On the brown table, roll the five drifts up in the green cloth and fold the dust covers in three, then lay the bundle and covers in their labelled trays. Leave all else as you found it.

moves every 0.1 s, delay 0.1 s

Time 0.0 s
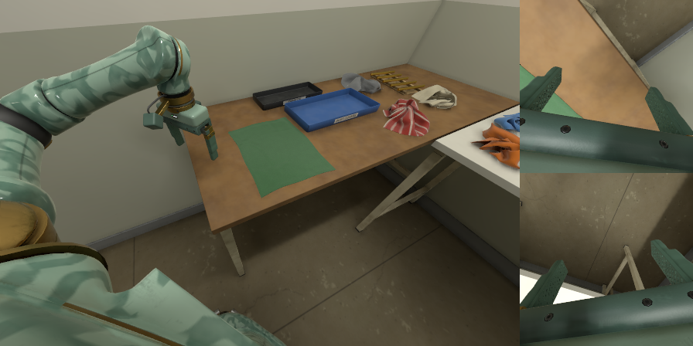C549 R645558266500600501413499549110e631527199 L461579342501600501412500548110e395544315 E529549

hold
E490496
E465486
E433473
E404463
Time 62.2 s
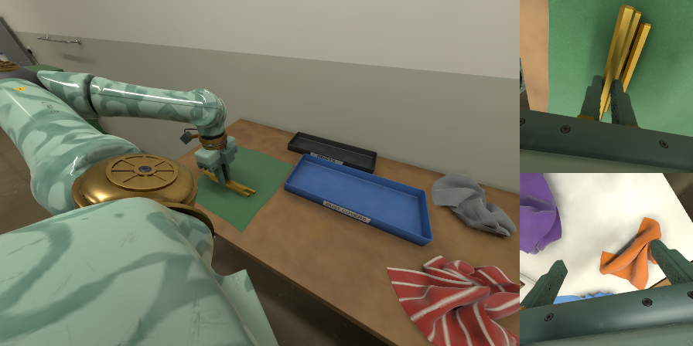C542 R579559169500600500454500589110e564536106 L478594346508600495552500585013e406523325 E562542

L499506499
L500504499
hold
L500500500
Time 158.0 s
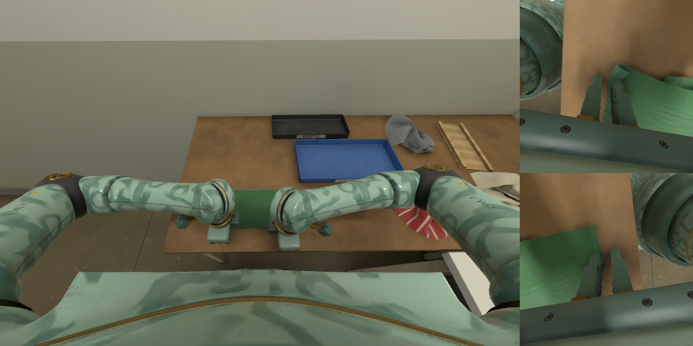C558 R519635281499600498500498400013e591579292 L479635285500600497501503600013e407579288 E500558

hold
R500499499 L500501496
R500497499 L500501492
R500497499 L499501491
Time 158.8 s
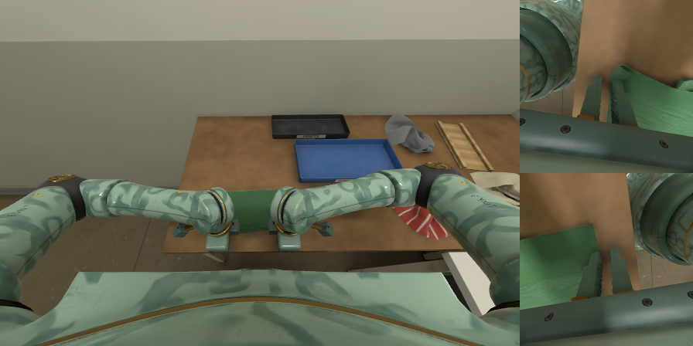C558 R519633280500600498500498400013e591578293 L479635280500600498501502600013e407580287 E500558

R500491501501500500517 L501491498501500500516
R500486505 L502482503501500500500
R499481509501501499515 L503476508501500500515
R498481517501501500500 L504477517501500499500
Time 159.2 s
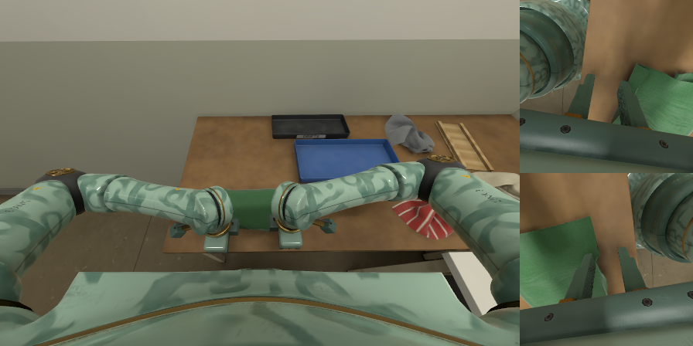C558 R519628282500600499500499400045e590575295 L480629280500600499501501600044e407578290 E500558

R497485524501500502512 L504482526501500498512
R497488528500500502500 L504487531500500498500e497491504
R497490530500500502512 L504490532500500498512
R496491530500500502500e502496501 L504491533500500498500
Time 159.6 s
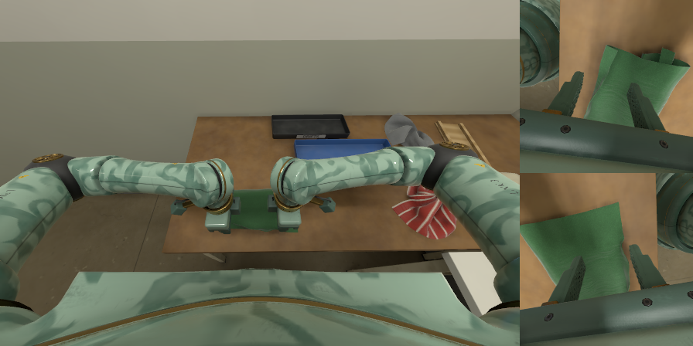C558 R518621293498600500499500400070e591569299 L481622292502600499501500600070e407572294 E500558

R497491530500500502510e501497501 L505491533500500497510
R497491529500500502500 L505491531
R497492526501500502503 L503492528501500498504
R498494518 L502494520
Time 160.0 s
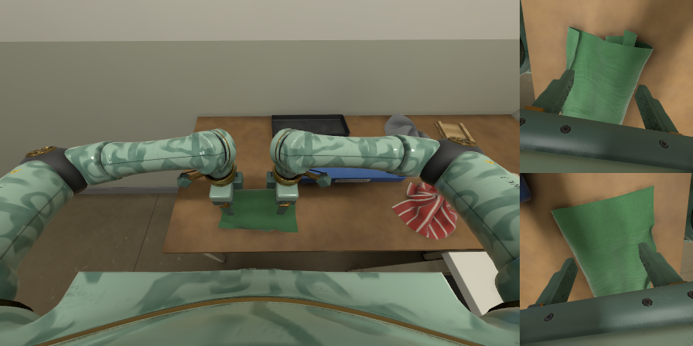C558 R517618306495600499499499400083e591567299 L483618306506600499501501600084e408569296 E500558

R499496510500500501500 L502496511
R499498505 L501498505
hold
hold
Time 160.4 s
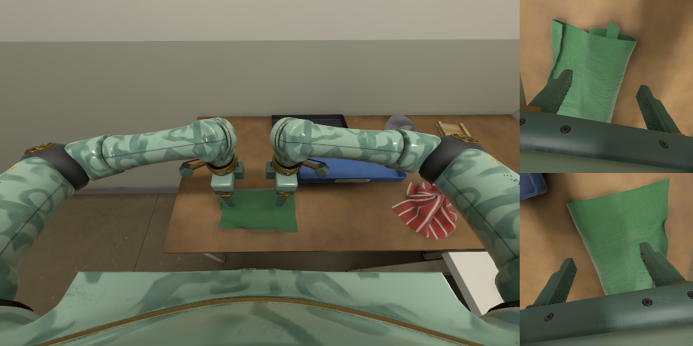C558 R516616310493600499499499400083e591565300 L484617311507600500501500600084e409567297 E500558

hold
hold
R500504500 L501504499
R499510501501501500504 L502510499500499500504
R499519502501501499500 L502519500
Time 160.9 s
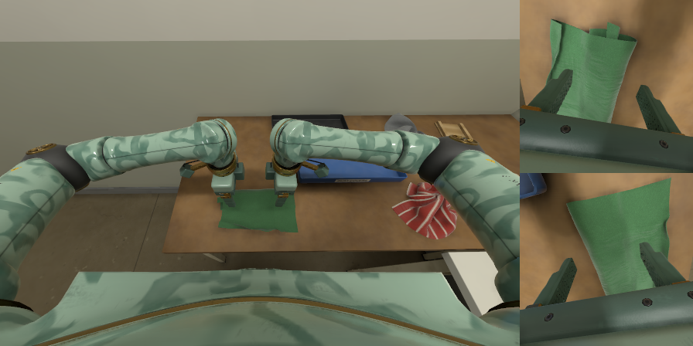C558 R516618311493600500499500400083e591566300 L484618311507600500501500600084e409568297 E500558

R499525503 L502525500500500501500
R498524502 L502524500
R499520501 L502520499e504516492
R500517500 L501517499
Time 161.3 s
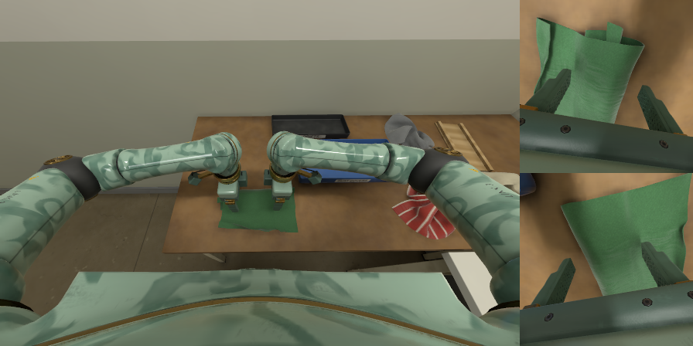C558 R515628312494600500498500400087e589572298 L485628311506600499501500600088e411573294 E500558

R500515499 L500515499
R500511499 L500511500
R500507499 L500507500
hold
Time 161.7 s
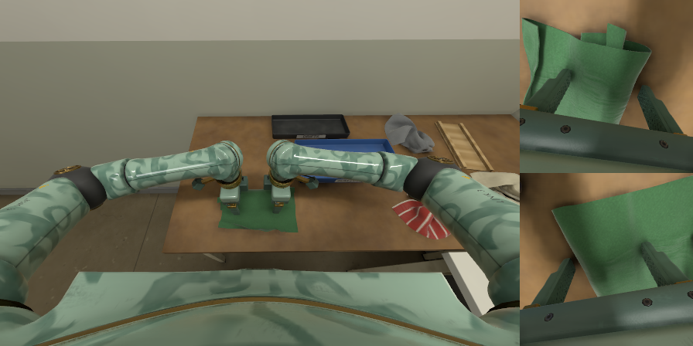C558 R515634312494600500498500400087e589576296 L485634311506600500501500600088e412578292 E500558

hold
R500500500500500499493 L500499500500500500492
hold
hold
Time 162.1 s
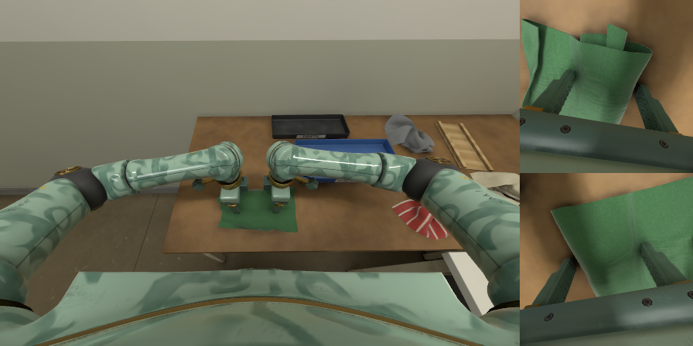C558 R515634312495600500498500400080e588576295 L485635311506600500501500600080e412579291 E500558

hold
R500499499500500501493 L500500499500500500494
hold
hold
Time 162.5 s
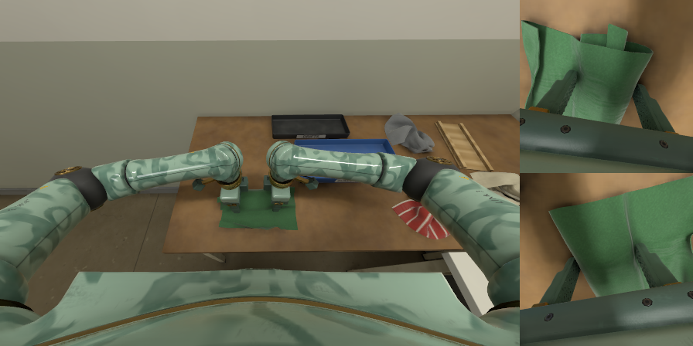C558 R515634312494600500498500400073e588576295 L485635311506600500501500600074e412579291 E500558

R500499500500500499497 L500499500500500500496
hold
hold
hold
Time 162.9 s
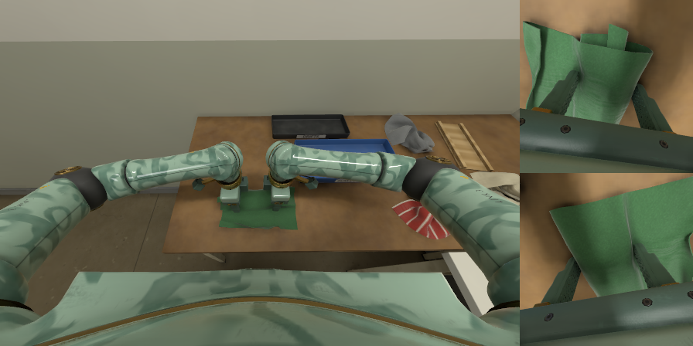C558 R515634312495600500498500400070e588576296 L485635311506600500501500600070e412579291 E500558

hold
hold
hold
hold
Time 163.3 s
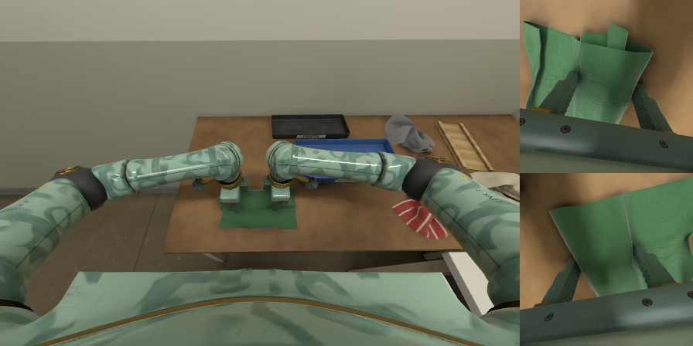C558 R515634312495600500498500400070e588576296 L485635311506600500501500600070e412579292 E500558

hold
hold
hold
hold
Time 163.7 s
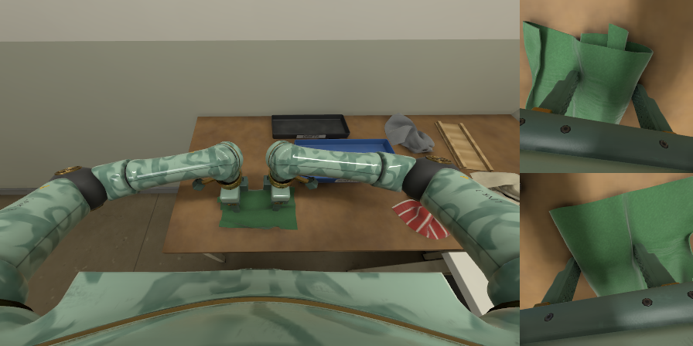C558 R515634312495600500498500400070e588576296 L485635311506600500501500600070e412579292 E500558

hold
hold
hold
hold
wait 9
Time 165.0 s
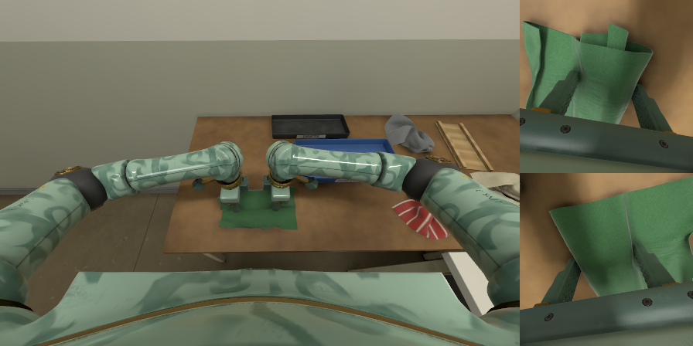C558 R515634312495600500498500400070e588576296 L485635311506600500501500600070e412579292 E500558

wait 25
R500499500500500501496 L500499499501500500496
hold
R500499499500500500493 L499498500500500500497
R500498499
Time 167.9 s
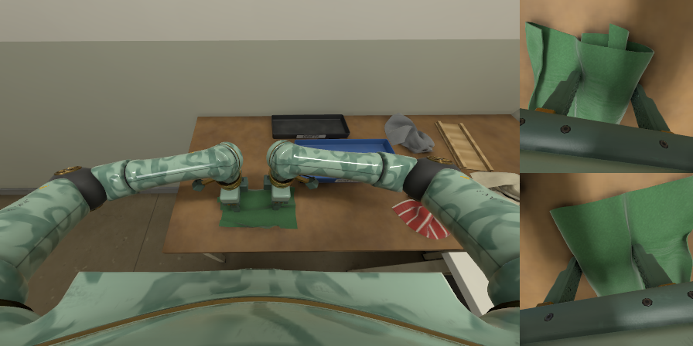C558 R515634312494600500498500400062e588576295 L485634311506600500501500600063e412579291 E500558

R500498500500500500497 L500498500500500500496
R500498500 L501498499
R500497500500500500497 L501498499500500500497
L500498500
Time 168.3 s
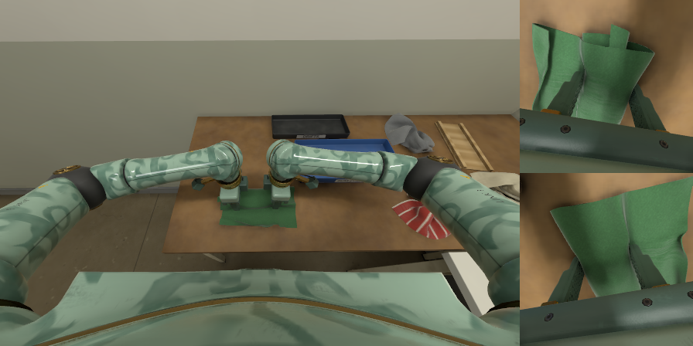C558 R515633312494600500498500400056e588575296 L485634311506600500501500600056e412578292 E500558

hold
hold
R500501500501499499500 L499501499
R500502500501499499496 L499503499500500501496
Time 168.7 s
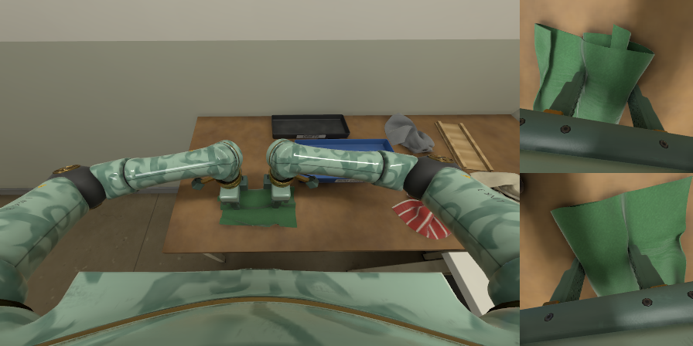C558 R515633312495600500499500400056e588575296 L485633311506600500501500600056e412578292 E500558

R500502500
R500502500500500500494 L500502500500500500494
R500500500 L500501499
R500500500500500500492e500503498 L500500499499501500492
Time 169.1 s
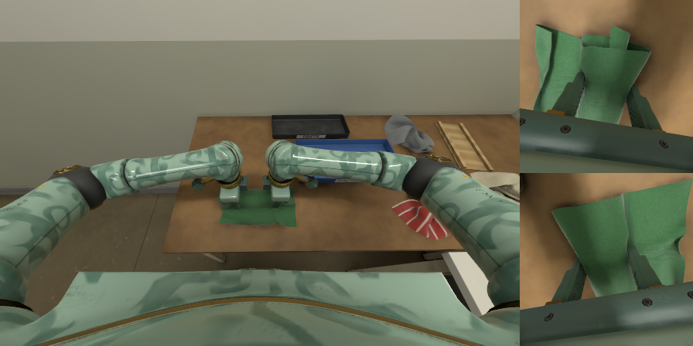C558 R515633312495600501500501400052e588575296 L485634311505600501500499600052e412578292 E500558

L500500499
R501499500500501500490 L500500499500501500490
L500499499
R500499501500500500500
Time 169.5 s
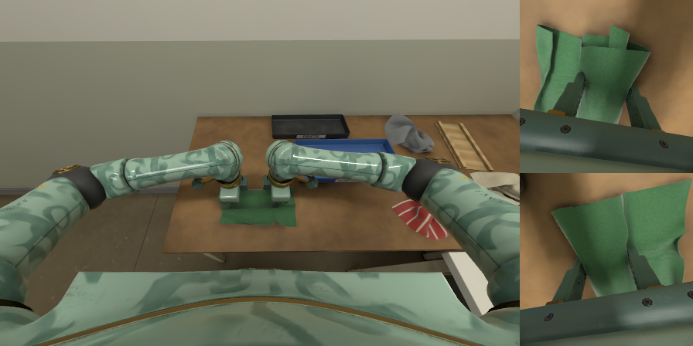C558 R515633312495600501500501400051e588576296 L485634311505600500500500600051e412578292 E500558

hold
hold
hold
R501498500500501500510 L500499498499501500510
R501498500500502500508 L500499498499502500508
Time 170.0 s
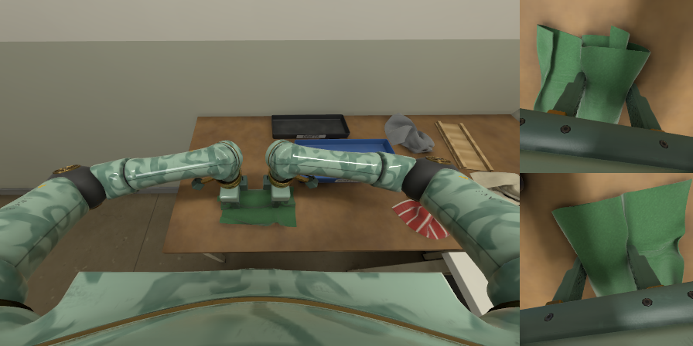C558 R515633312495600500500500400051e588576296 L485634311505600500500500600051e412578292 E500558

R501499501 L500500499500502500500
R500500500501500500500 L500501500502501500500
R500501500502500500500 L500502499
R500502499502500500500 L500502500502500500500
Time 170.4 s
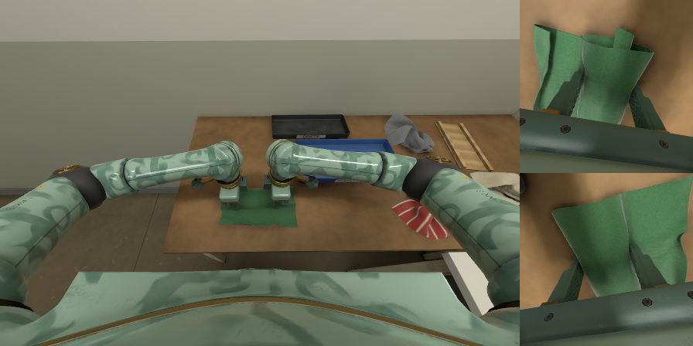C558 R515633312495600501499501400059e588576295 L485634311505600501502499600059e412578292 E500558

L500501500
hold
hold
R500500499
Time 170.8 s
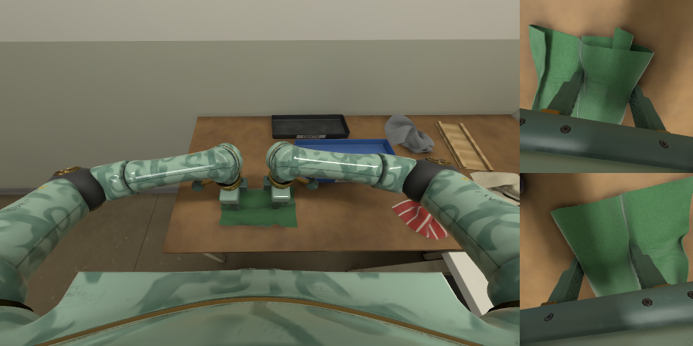C558 R515634312495600503499503400059e588576295 L485634311505600502502498600059e411579291 E500558

R500501499
R500501499500500500506 L500500499500500500507
R500500498 L500500497
R500499496500500500513 L500501496500500500506
